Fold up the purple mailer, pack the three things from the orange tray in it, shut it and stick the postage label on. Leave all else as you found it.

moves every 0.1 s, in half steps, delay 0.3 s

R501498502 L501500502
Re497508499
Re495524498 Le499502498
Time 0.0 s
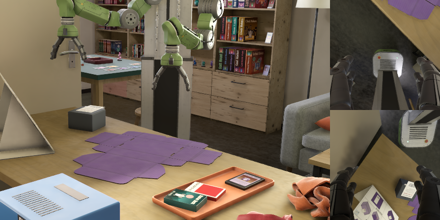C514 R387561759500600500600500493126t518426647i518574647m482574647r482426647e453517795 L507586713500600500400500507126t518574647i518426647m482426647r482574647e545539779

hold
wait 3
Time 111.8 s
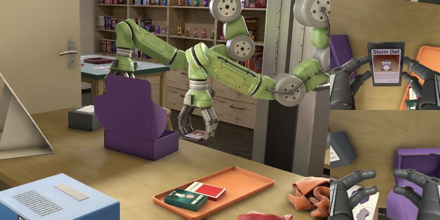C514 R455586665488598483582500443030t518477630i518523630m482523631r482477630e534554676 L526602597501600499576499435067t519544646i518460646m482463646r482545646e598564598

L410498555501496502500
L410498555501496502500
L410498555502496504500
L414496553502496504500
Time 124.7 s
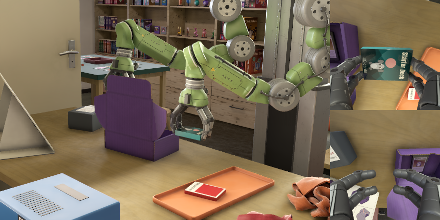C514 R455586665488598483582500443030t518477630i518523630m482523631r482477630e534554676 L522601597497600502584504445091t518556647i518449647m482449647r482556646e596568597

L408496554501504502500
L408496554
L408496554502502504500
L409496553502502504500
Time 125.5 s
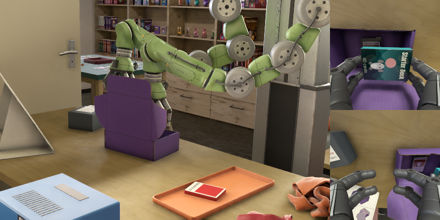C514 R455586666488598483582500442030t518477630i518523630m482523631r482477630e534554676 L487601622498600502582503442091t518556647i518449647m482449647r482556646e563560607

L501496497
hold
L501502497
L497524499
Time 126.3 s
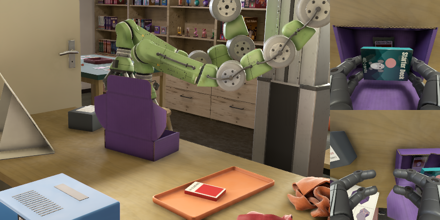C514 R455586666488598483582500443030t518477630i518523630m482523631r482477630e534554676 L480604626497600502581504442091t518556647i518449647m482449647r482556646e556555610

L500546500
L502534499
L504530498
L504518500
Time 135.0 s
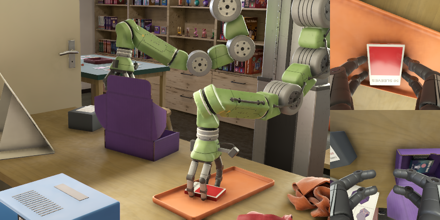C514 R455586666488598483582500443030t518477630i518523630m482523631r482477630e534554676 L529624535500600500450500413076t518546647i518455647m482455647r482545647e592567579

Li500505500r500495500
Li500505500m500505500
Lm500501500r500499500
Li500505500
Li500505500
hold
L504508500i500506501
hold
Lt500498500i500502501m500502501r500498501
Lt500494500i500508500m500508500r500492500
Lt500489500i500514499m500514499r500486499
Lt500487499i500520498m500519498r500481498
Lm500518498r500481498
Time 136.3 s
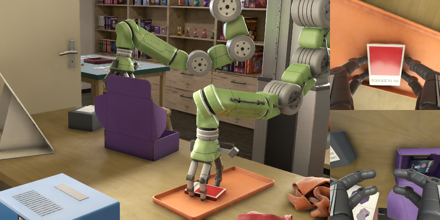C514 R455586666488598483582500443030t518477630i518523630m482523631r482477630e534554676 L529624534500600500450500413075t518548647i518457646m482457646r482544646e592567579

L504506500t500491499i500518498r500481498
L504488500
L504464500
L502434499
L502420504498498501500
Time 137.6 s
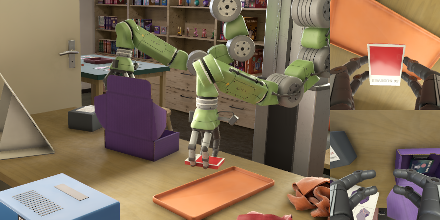C514 R455586665488598483582500443030t518477630i518523630m482523631r482477630e534554676 L529605546500600499464499407067t518543647i518460646m482460646r482543646e593562584

L493492598503462501500
L493492598503460501500
L493494598502460499500
L491494597502462499500
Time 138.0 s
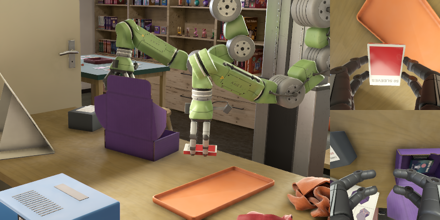C514 R455586665488598483582500443030t518477630i518523630m482523631r482477630e534554676 L527603566500600499491499400067t518543647i518460646m482460646r482543646e597564591

L482492596503464501500
L471492592503464501500
L457494579502464499500
L443498565500464500500
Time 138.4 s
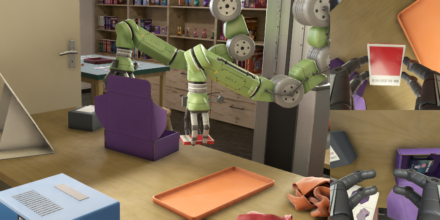C514 R455586665488598483582500443030t518477630i518523630m482523631r482477630e534554676 L525602587501600499519499402067t518543647i518460646m482460646r482543646e597565595

L427498559501466502500
L417498556501466502500
L413496556503466501500
L411496557501464502500
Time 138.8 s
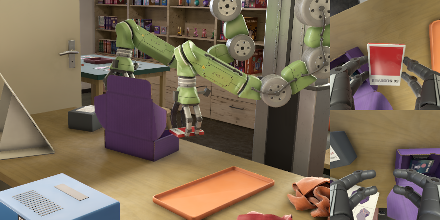C514 R455586665488598483582500443030t518477630i518523630m482523631r482477630e534554676 L517601604501600499544499410067t518543647i518460646m482460646r482543646e588565600

L410496555502464504500
L414498553502466504500
L426496546502472504500
L440496538502478504500
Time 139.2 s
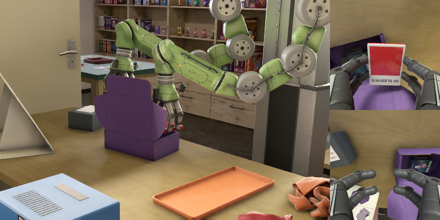C514 R455586665488598483582500442030t518477630i518523630m482523631r482477630e534554676 L499601616502600499565498424067t518543647i518460646m482460646r482542646e570563605

L467496520502486504500
L489498505
hold
hold
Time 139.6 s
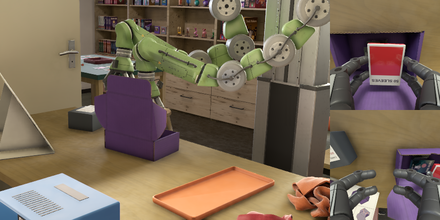C514 R455586666488598483582500443030t518477630i518523630m482523631r482477630e534554676 L483601627502600499580498440067t518543647i518460646m482460646r482542646e556555611

Le499478498
L502498499
hold
L503498497
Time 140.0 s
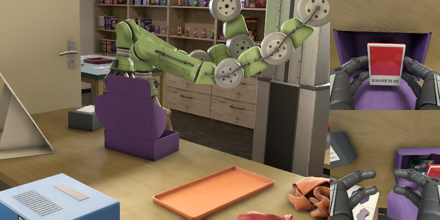C514 R455586665488598483582500443030t518477630i518523630m482523631r482477630e534554676 L481601628500600500581500442067t518543647i518460646m482460646r482543646e555554611

Le499476498
hold
hold
L501518502
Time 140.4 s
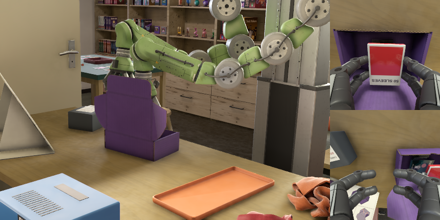C514 R455586666488598483582500443030t518477630i518523630m482523631r482477630e534554676 L481601627500600500581500442067t518543647i518460646m482460646r482543646e555554611

L497540503
L495552504
L495552504500502500500
L499546503
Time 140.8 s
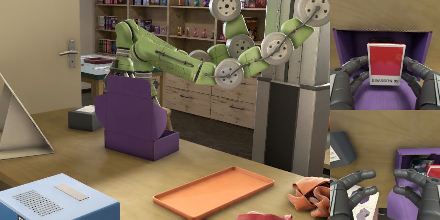C514 R455586665488598483582500443030t518477630i518523630m482523631r482477630e534554676 L481602627500600500581500442067t518543647i518460646m482460646r482542646e555554611

L501534502
L502528499
L502524499
L504516498
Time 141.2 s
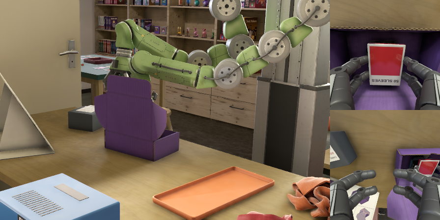C514 R455586666488598483582500443030t518477630i518523630m482523631r482477630e534554676 L479613628501600500581499441067t518543647i518460646m482460646r482542646e554554612

hold
hold
hold
Lt500495499i500508499m500508499r500490499
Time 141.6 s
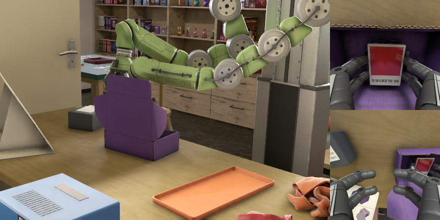C514 R455586665488598483582500443030t518477630i518523630m482523631r482477630e534554676 L479618628500600500581500441067t518543647i518460646m482460646r482543646e554554611

Lt500499500i500500501m500500501r500499500
Lt500501500i500499500m500499500r500501500
Lt500501500i500498500m500498500r500501500
Lt500502500i500498500m500498500r500502500
Lt500503500i500497500m500497500r500503500
Lt500507500i500489500m500490500r500508500
Lt500505500i500487500m500488500r500509500
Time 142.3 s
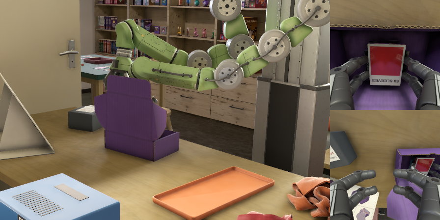C514 R455586666488598483582500443030t518477630i518523630m482523631r482477630e534554676 L479618628500600500581500441071t518545646i518458646m482458646r482544646e555554611

L504504500i500486500m500487500r500510501
Li500494500m500494500
Li500501500m500501500
Li500504500r500501500
Lr500499500
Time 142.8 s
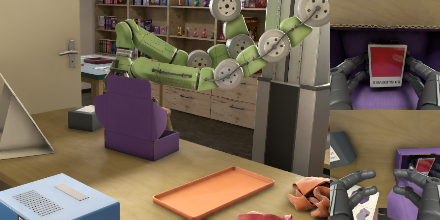C514 R455586666488598483582500443030t518477630i518523630m482523631r482477630e534554676 L479619628501600500581499441088t518551647i518447646m482448646r482552646e554554612

L504498498t500498500m500503500
L504492498t500494500i500508501m500509501r500492501
L504482498t500493500i500510501m500510501r500490501
L504458498t500494500i500510500m500510500r500489500
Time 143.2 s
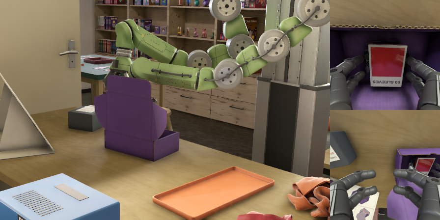C514 R455586665488598483582500443030t518477630i518523630m482523631r482477630e534554676 L479618628501600500581499441087t518551646i518448646m482448646r482555647e554554612

L507430497t500505500i500495500m500495500r500501499
L520416492499500503500
L538420486495500504500i500492500
L560436482491500504500r500503500
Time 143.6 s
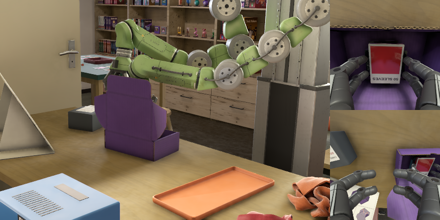C514 R455586665488598483582500443030t518477630i518523630m482523631r482477630e534554676 L480615628501600500581499441071t518544646i518457647m482457647r482546647e555554611

L580448478488500507500
L585458475488500507500
L578464478487500505500
L555476486491500504500
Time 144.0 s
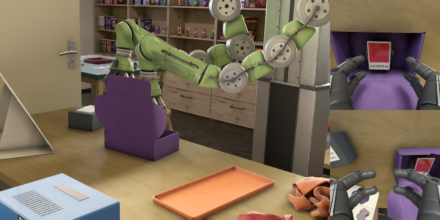C514 R455586665488598483582500443030t518477630i518523630m482523631r482477630e534554676 L486599625497600497581500441085t518551646i518450647m482450647r482550647e560558611

L527490493
L507498497
hold
hold
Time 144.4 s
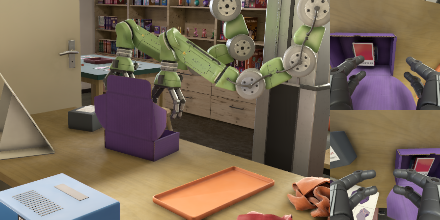C514 R455586665488598483582500443030t518477630i518523630m482523631r482477630e534554676 L501591621491599490581501441086t518551646i518449647m482450647r482551647e574562609

B500498500
Le500488500 B498492502
B496483504
B494474505
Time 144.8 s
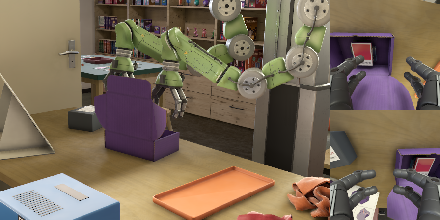C514 R455586666488598483582500443030t518477630i518523630m482523631r482477630e534554676 L501591621492599489581500441086t518551646i518449647m482450647r482551647e574561609

B493466506
B491458508
B489452510
B488447511
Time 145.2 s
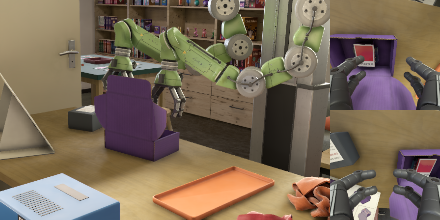C514 R453585669488598483582500443030t518477630i518523630m482523631r482477630e531554681 L500591624492599489581500442086t518551646i518449647m482450647r482551647e572561614

B488443511
B487440511
B487439512
B487440512
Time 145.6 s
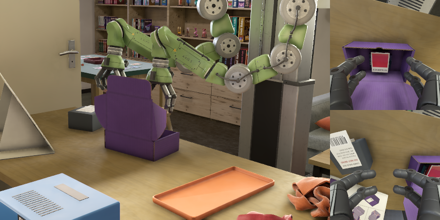C514 R443586684489598482584500445030t518477630i518523630m482523631r482477630e522554697 L491591640492599489583500444086t518551646i518449647m482450647r482551647e565561632

B488441512
B488444511
B489448511
B489453509
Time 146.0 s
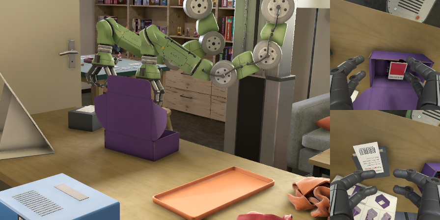C514 R431586702490598482586500448030t518477630i518523630m482523631r482477630e509554717 L480591660493599488585500447086t518551646i518449647m482450647r482551647e554561653

B491459508
B493467506
B495476505
L505498496500500500500 B496484503
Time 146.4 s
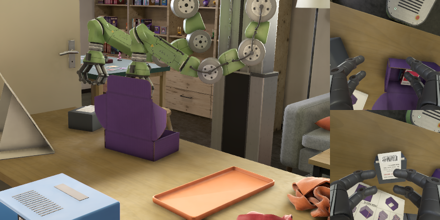C514 R419586717490598482587500451030t518477630i518523630m482523631r482477630e497554735 L470591677493599488586500449086t518551646i518449647m482450647r482551647e544561672

hold
L506498498
hold
hold
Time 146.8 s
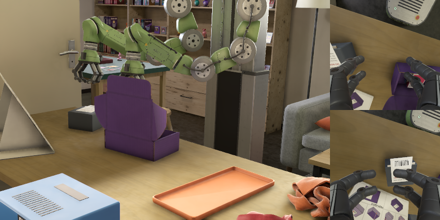C514 R413586724490598481588499452030t518477630i518523630m482523631r482477630e491554744 L465591685494599488587500451086t518551646i518449647m482450647r482551647e539561682

hold
hold
R513494479500490500500t500503500i500495500m500495499r500505500 L515494479500512500500t500493500i500504500m500504500r500495500
R526490452500480500500 L530488453499524503500t500487500i500510500m500510500r500490500
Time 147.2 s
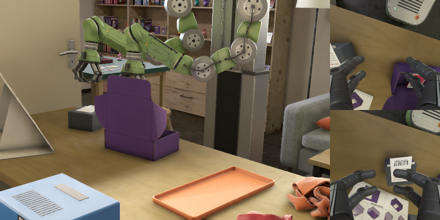C514 R414586724490598482588500452030t518477630i518523630m482523631r482477630e491554744 L465591684493599488587500451086t518551646i518449647m482450647r482551647e539560682

R536486435500472500500t500503500 L540484434499534503500t500487500i500511500m500511500r500488500
R538484430500470500500t500503500 L544482428499536503500i500512500m500511500r500488500
R538486430500468500500t501500500i500497499m500497499r500503499 L543480426498538501500t500495500i500512500m500512500r500488500
R534486432498468501500t500505498i500490496m500490496r500510496 L540482429498538501500t500491500i500512500m500512500r500488500
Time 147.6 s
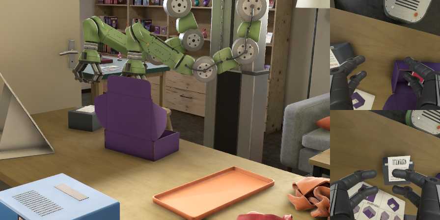C514 R416585720492598481591499459025t518479630i518520630m482520631r482480630e492553743 L467590681492599488583500444076t518545647i518453647m482453647r482547647e542561680

R534486432498468501500t501500500i500499500m500499500r500501500 L538482430498538501500t500489500i500512500m500512500r500488500
R535486429500468500500t500505499i500494498m500494498r500506498 L540482429498538501500t500488500i500512500m500513500r500488500
R537486428500468500500t500499501i500506502m500505502r500495502 L542482428498538501500t500488500i500512500m500512500r500489500
R537486428498468501500i500505502m500504502r500496502 L543482426499538503500t500497500i500505499m500505499r500495499
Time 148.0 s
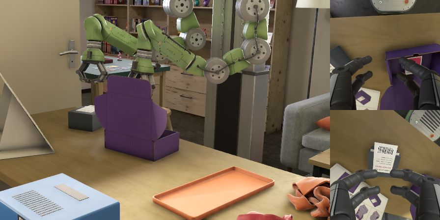C514 R423583705496598480598500480019t518481630i518515629m482516629r482484629e493551740 L476586665487599491564501423052t518535647i518467647m482467647r482533647e551561674

R536486431497468499500t500498501 L543482426499538503500t500493498i500511497m500510497r500489497
R536486431499468498500 L542482428498538501500t500497500i500502500m500502500r500497500
R535486429500468500500 L540482429498538501500t500495499i500506499m500506499r500495499
R535486429498470501500 L540482429498538501500t500501501i500498501m500498501r500502501
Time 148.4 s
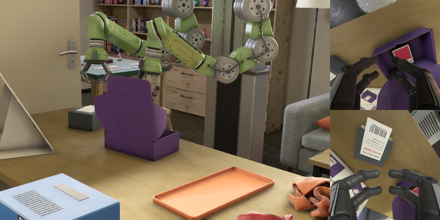C514 R430580690501598480600500503017t518483630i518516629m482516630r482484630e493549736 L483583650484598494541502409025t518521647i518480647m482480647r482521647e559559670

R536486431498470501500 L541482427498538501500t500500501r500502501
R536486431498468501500 L541482427498538501500t500501501
R536486431500468500500 L542482428499538503500
R534486432499468498500 L540482429497538503500
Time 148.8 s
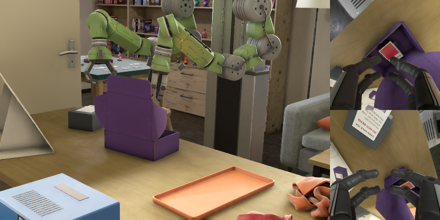C514 R437578675505598480597500526021t519482630i518518631m482518631r482482631e491546730 L491579635481598499514502401017t518517646i518484646m482484646r482516646e563555666

R533486434497468499500 L537484433496538502500
R528488438498470501500 L533484439498538501500
R518492445498472501500 L521486446498534501500
R506498448498474501500 L506490448498530501500
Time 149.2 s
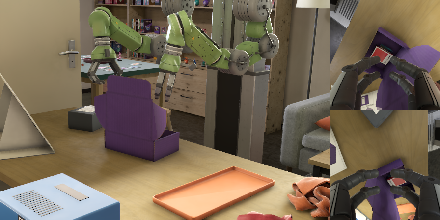C514 R444575660510598483588499548021t519482630i518518631m482518631r482482631e489542722 L499576620480598504486501401020t518518647i518482646m482482646r482518647e565549661

R489506442498470501500 L487492443498532501500
R475512435500468500500 L469494437498534501500
R471516441500470500500 L464500444498530501500
R474520454498476501500 L470508458500524500500
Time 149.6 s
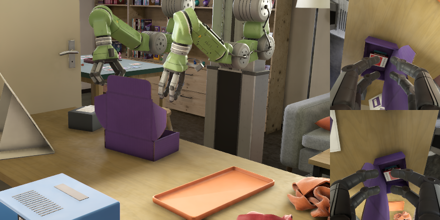C514 R448574648514598485576500565021t519482630i518518631m482518631r482482631e486538713 L504573607481598508462500407020t518518647i518482646m482482646r482518647e563543655

R484530478496486502500 L484524478498514501500
R494540496 L496538495
R500550506 L502548506
R502548504 L502546506
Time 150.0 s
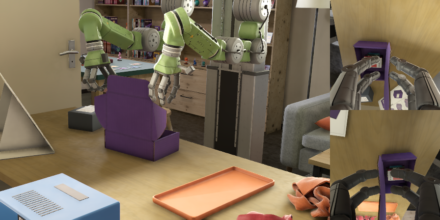C514 R443577635517598489560498580021t519482630i518518631m482518631r482482631e479534702 L497574596483598513443501418020t518518647i518482646m482482646r482518647e555537644

R501532502 L501530502
L500512500
hold
hold
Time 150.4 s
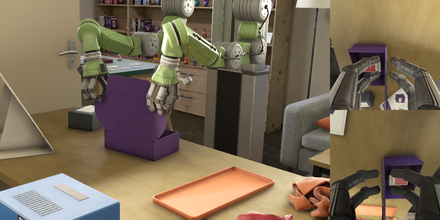C514 R442587635517598488559500581021t519482630i518518631m482518631r482482631e478539702 L496583595483598512441500419020t518518647i518482646m482482646r482518647e555543644

hold
hold
R502498504
L502498504
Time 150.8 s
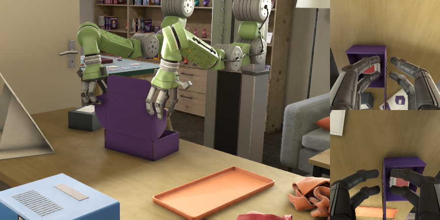C514 R442589634517598488559500581021t519482630i518518631m482518631r482482631e479540702 L496585595483598512441500419020t518518647i518482646m482482646r482518647e555544644

hold
hold
L501498502
hold
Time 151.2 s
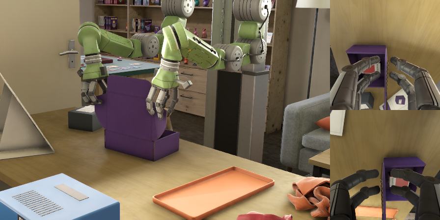C514 R442588634517598488559500581021t519482630i518518631m482518631r482482631e479540702 L496584595483598512441500419020t518518647i518482646m482482646r482518647e555544644

Rt500506500i500495500m500495500r500505500 Lt500495500i500504500m500504500r500495500
R502498504500502500500 L501498502500498500500
R503498503500504500500i500495500m500495500r500505500 L503498503500496500500t500494500i500504500m500504500r500495500
R503498503500506500500t500503500i500495500m500495500r500505500 L503498503500494500500t500494500i500504500m500504500r500495500
R503498503500506500500t500503500i500495500m500495500r500505500 L503498503500494500500t500495500i500504500m500504500r500495500
R503498503500506500500t500503500i500495500m500495500r500505500 L503498503500494500500t500494500i500504500m500504500r500495500
